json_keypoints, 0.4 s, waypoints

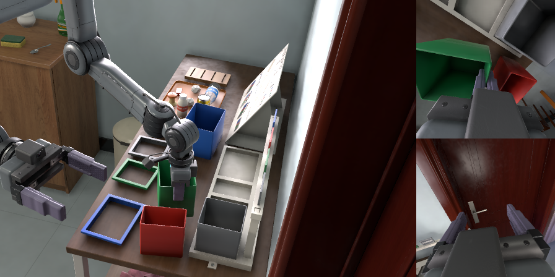R 438 -246 1287, 100 0 -4, 0 -100 0, 94. L 404 178 912, 0 0 -100, 54 -84 0, 7. Base. Camera 815 -651 1797, -30 75 -59, 90 44 9
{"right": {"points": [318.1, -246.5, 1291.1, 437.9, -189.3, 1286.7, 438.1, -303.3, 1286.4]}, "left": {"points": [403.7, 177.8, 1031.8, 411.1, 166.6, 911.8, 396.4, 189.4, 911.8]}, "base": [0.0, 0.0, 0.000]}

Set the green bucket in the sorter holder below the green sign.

{"right": {"points": [318.0, -246.3, 1291.0, 437.9, -189.1, 1286.6, 438.1, -303.1, 1286.3]}, "left": {"points": [370.8, 193.0, 1100.5, 373.5, 184.9, 980.4, 371.8, 205.0, 980.7]}, "base": [0.0, 0.1, 0.000]}
